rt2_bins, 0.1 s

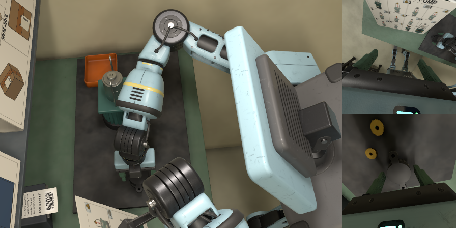R 492 -220 42, -1 0 -100, -99 16 1, 77. L 442 121 460, 0 0 -100, 0 -100 0, 110. Base. Camera 488 421 1337, -9 -54 -84, -98 22 -4

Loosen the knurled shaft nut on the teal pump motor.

0 128 127 141 128 128 104 77 128 128 128 128 128 128 0 128 128 128
